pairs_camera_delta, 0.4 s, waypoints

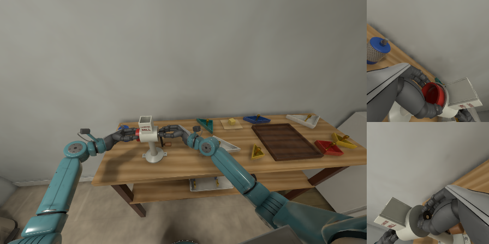R -98 49 567, -100 7 -3, -6 -45 89, 17, tips 15 29 124, 22 60 125, 4 63 125. L -209 56 562, 100 -5 4, 6 32 -95, 52, tips 16 -13 125, 21 -80 126, 4 -81 125. Base. Head -14 41. Camera 583, 0 -75 -66

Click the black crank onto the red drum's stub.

R: position x=+0 y=+0 z=+0 grip=-16 thumb thumb_x=+1 thumb_y=+16 thumb_z=-5 index index_x=-1 index_y=-9 index_z=-3 middle middle_x=+1 middle_y=-9 middle_z=-4 | L: position x=+1 y=+0 z=+0 grip=+11 thumb thumb_x=+0 thumb_y=+8 thumb_z=+0 index index_x=+0 index_y=-7 index_z=+0 middle middle_x=+0 middle_y=-7 middle_z=+0 | base forward=+0 left=+0 turn_left=+0.0
